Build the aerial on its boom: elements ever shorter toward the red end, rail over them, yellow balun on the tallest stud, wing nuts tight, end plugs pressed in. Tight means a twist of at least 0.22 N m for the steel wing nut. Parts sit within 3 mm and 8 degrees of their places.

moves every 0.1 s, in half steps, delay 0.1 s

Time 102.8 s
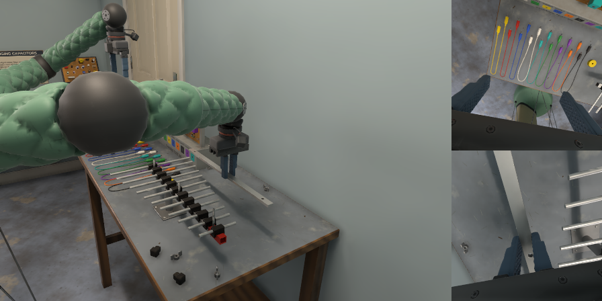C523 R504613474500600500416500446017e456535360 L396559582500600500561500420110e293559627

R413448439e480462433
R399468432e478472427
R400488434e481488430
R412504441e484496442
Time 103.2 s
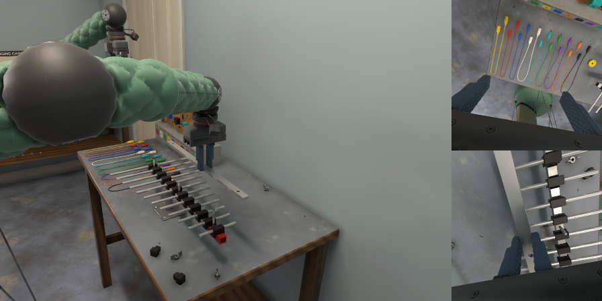C523 R485604461501600500416500446017e450525344 L396558582500600500561500420110e293559627

R438516457
R463520474
R481514488
hold
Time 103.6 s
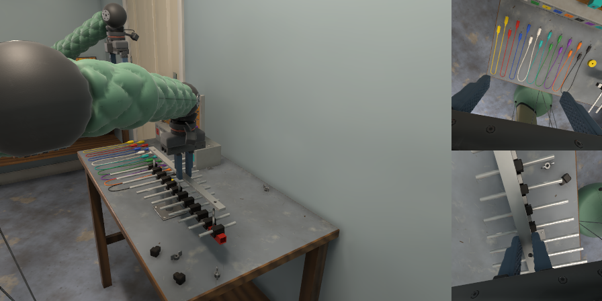C523 R473607454500600500416500446017e447524333 L396559582500600500561500420110e293560627

hold
hold
hold
hold
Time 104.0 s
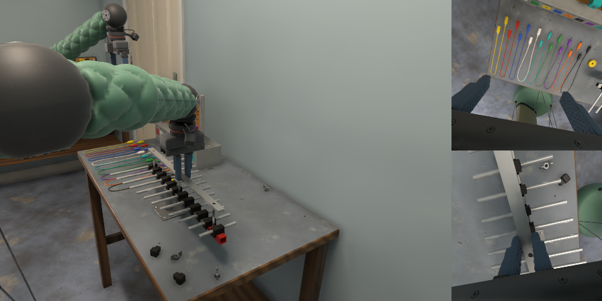C523 R473607454500600500416499446017e447524333 L396559582500600500561500420110e293560627

R497500497
R497506497
R499508496
R499508496
R497508497
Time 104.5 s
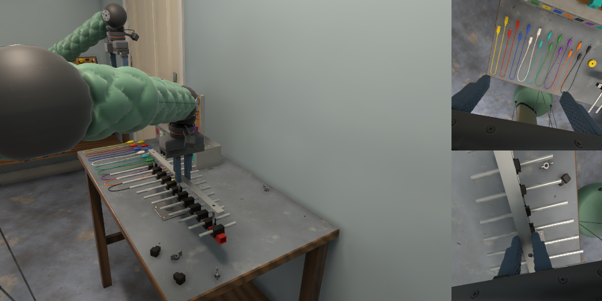C523 R473609453500600500416499446017e447525333 L396559582500600500561500420110e293560627

R498508499
R498508499502500500500
R499508496
R499508496
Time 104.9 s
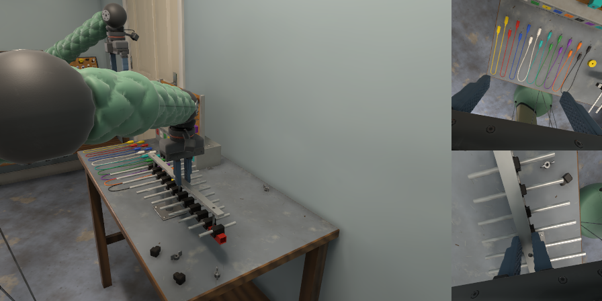C523 R473611454500600500416500446017e448526333 L396559582500600500561500420110e293560627

R500506498
R500506498
R498508499
R497508497
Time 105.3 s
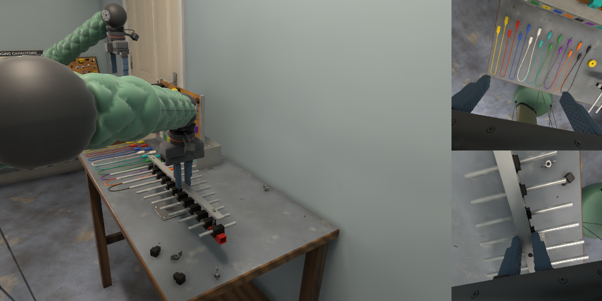C523 R473613453500600500416500446017e448527333 L396559582500600500561500420110e293560627

R500508498
R500506498
R498508499
R497508497
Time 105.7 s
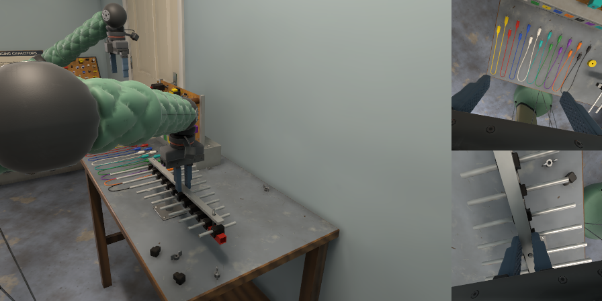C523 R473616453500600500416500446017e449529333 L396559582500600500561500420110e293560627

R500508498
R500506498e505504513
R498506499
R497502497
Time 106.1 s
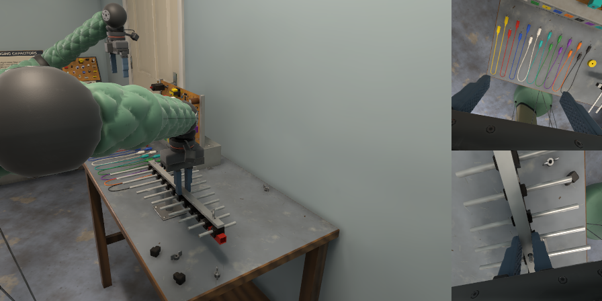C523 R473618454500600500416500446017e449529334 L396559582500600500561500420110e293560627

hold
hold
hold
R500498498498500499513
hold
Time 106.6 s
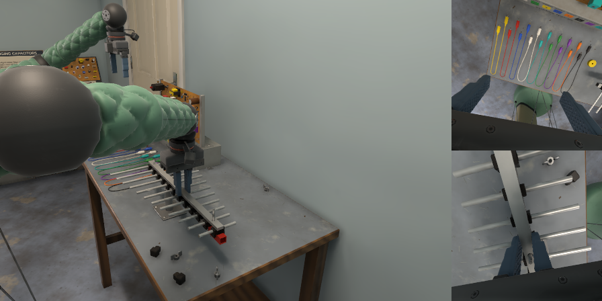C523 R473619453500600500416500446017e449529333 L396559582500600500561500420110e293560627

hold
hold
R496484501
R491458506498502499500
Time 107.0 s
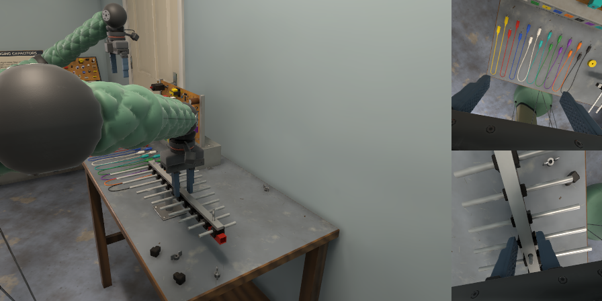C523 R473619453500600499416500446030e449529334 L396559582500600500561500420110e293560627

R483444523493506496500
R475446549486510491500
R467460578480516486505e508448626
R463482595476518485500e507454657
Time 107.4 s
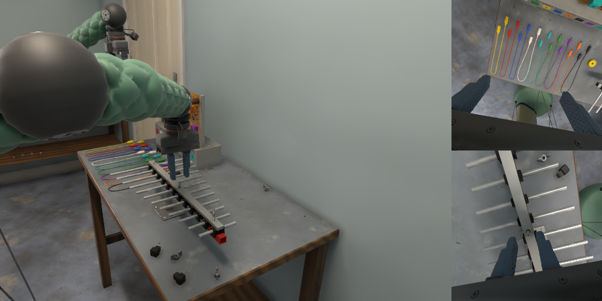C523 R468608464506599489412500453033e449518350 L396558582500600500561500420110e293560627

R464498599474518488506e504470668
R465504601474518488500e497484676
R466508599475520490505e489496676
R464512599475520490500
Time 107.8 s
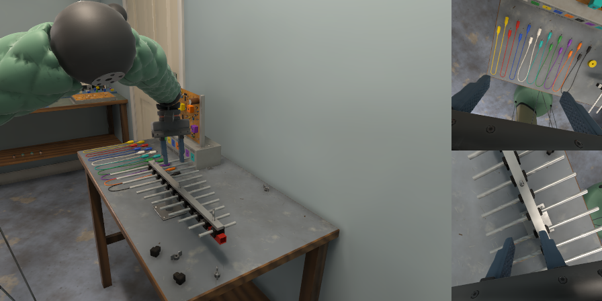C523 R462608484511595471407500464044e449513376 L397559582500600500561500420110e294559627

R465516601479514491500
R464520605488508495500
R467526603496504499500
R467534603e476552621
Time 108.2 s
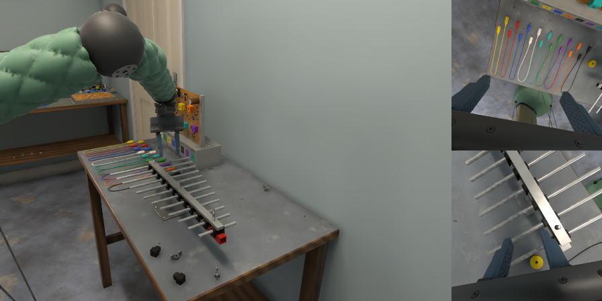C523 R455613508512590458404500473044e445515409 L396559582500600500561500420110e294559627

R472546589502498500503
R478558571501498498500
R487572540
R499576504
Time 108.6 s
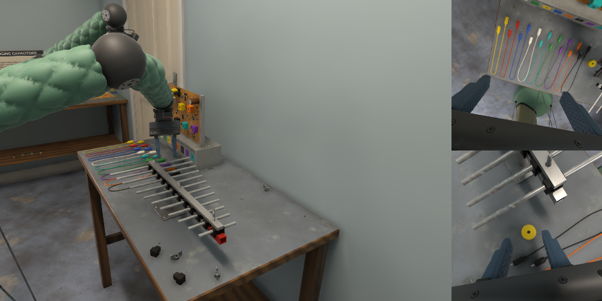C523 R450625526512590457404500473047e440525430 L396559582500600500561500420110e294559627

R504568481
R505550476
R503526485
hold
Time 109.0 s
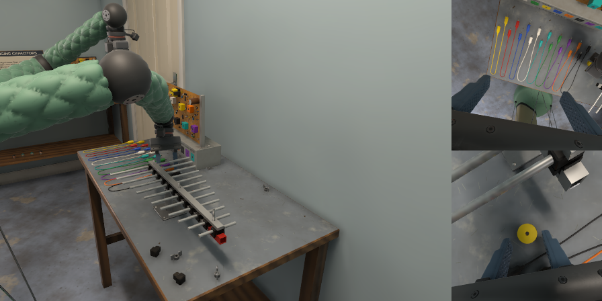C523 R451638523512590458404500473047e442534432 L397558582500600500561500420110e294559627

hold
hold
hold
hold
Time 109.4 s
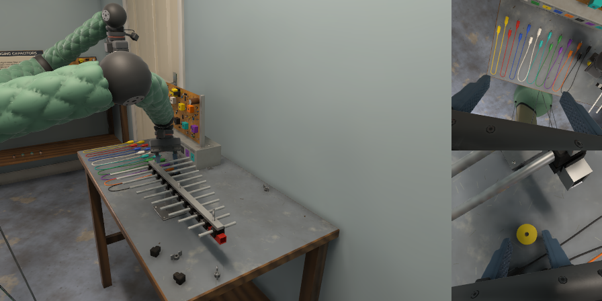C523 R451639523512590458404500473047e443535431 L396559582500600500561500420110e294559627

hold
R499496496
hold
hold
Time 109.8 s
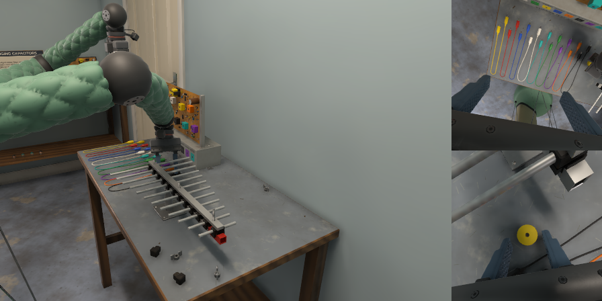C523 R451639523512590458404500473047e443535431 L396559582500600500561500420110e294559627

hold
R501514487
R502532481
R502530481
R501518487e500520508
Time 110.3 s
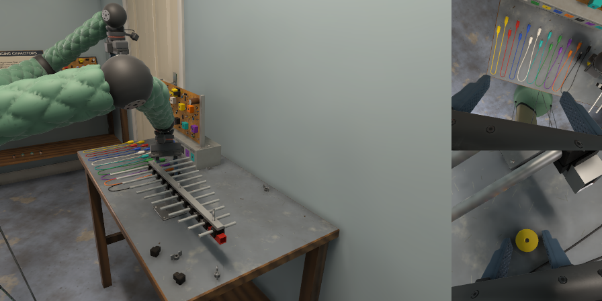C523 R451644521512590458404500473047e444536430 L396559582500600500561500420110e294559627

R501508494e497512511
R499500496500500500460
R499496496500500500460
R500498498500500500460
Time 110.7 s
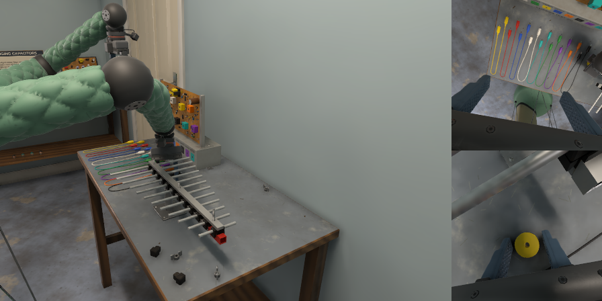C523 R452646520512590458404500473047e444537430 L396558582500600500561500420110e294559627

R500498498500500500461
R498492500
R494470510
R491444523
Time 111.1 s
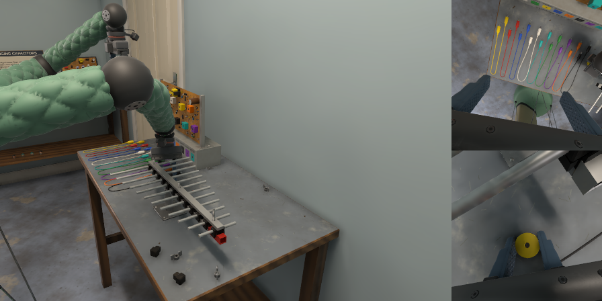C523 R452645520512590457404500473034e444537430 L397559582500600500561500420110e294559627

R489418531
R489406530
R499402502
R513400470
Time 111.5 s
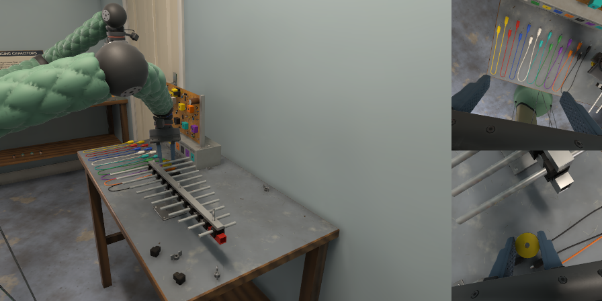C523 R450627526512590458404500473034e441530432 L396559582500600500561500420110e294559627

R526412436e509452442
R535424415e514456429
R539440404e516464420
R539450398e517472416
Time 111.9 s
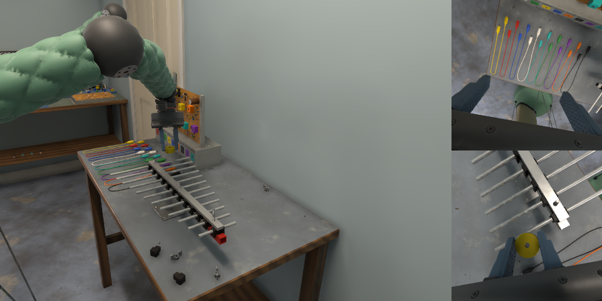C523 R456610512512590458404501473034e442517418 L397558581500600500561500420110e294559627

R542458393e516476412
R543468395e514484414
R545474390e514488412
R544480391e510492413
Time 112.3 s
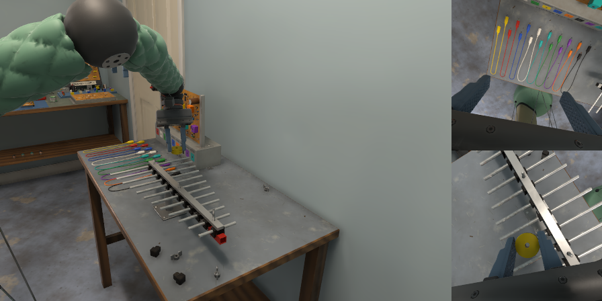C523 R465602489512590458404500473034e445509396 L396559582500600500561500420110e294559627

R545486388e507496412
R545490390e506502414
R545494390e504504415
R545498390e503508417
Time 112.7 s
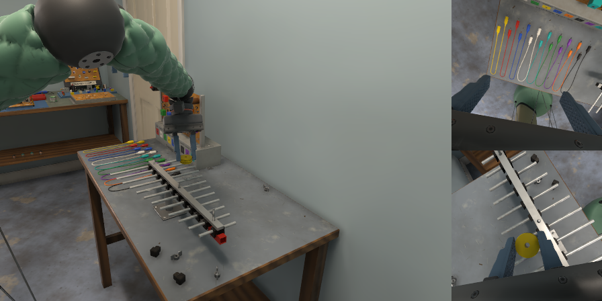C523 R475600465512590458404500473034e446506374 L396558582500600500561500420110e294559627

R545502390e501512419
R547504390e497514420
R545508390e496516425
R546510392e494520425
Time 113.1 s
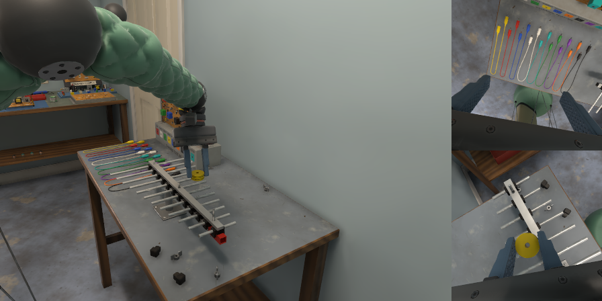C523 R486601441512590458404500473034e445507353 L396559582500600500561500420110e293559627

R542510401e495520435
R538512411e495520446
R527510434500500500500e498516466
R515510459
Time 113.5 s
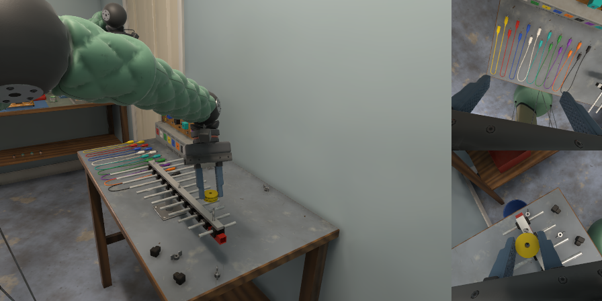C523 R495604421512590458404500473034e442510336 L396558582500600500561500420110e293560627

R506504482
hold
hold
hold
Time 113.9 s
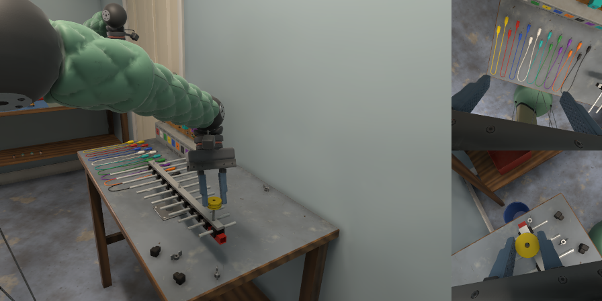C523 R496606417512590458404500473034e441511332 L396559582500600500561500420110e293560627

R497498497
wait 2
R498498499
hold
R498498499
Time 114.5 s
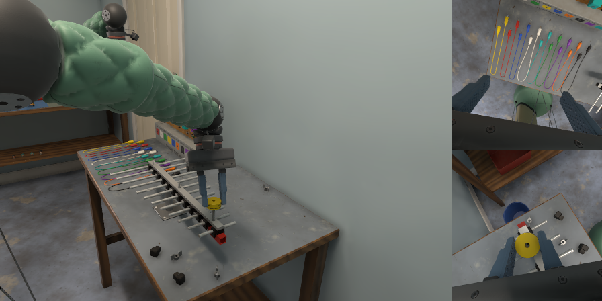C523 R496606417512590458404500473034e441511332 L396559582500600500561500420110e293560627

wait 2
R497500497
R499502496
R499504496
R499506496
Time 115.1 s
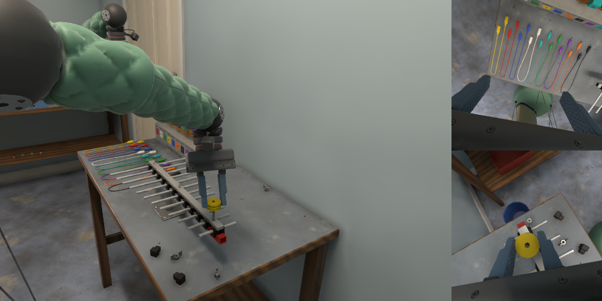C523 R496607417512590458404500473034e441511332 L396559582500600500561500420110e293560627

R500508498
R498508499
R498506499
R498506499
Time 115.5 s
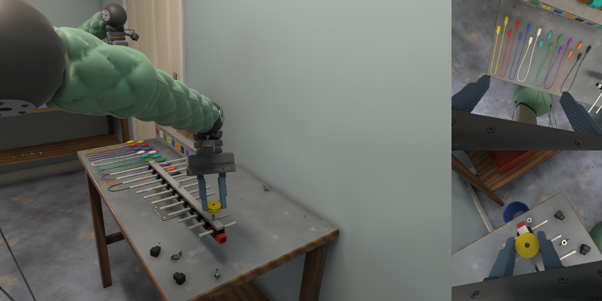C523 R496609417512590458404500473034e442513332 L396559582500600500561500420110e293560627

R499508496
R499508496
R498508499
R498508499
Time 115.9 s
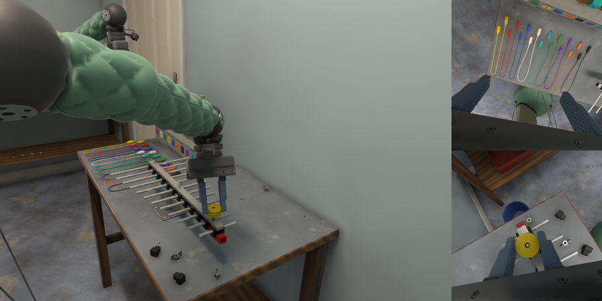C523 R496611417512590458404500473034e442513332 L396559582500600500561500420110e293560627

R498508499
R500506498
R500506498
R497506497
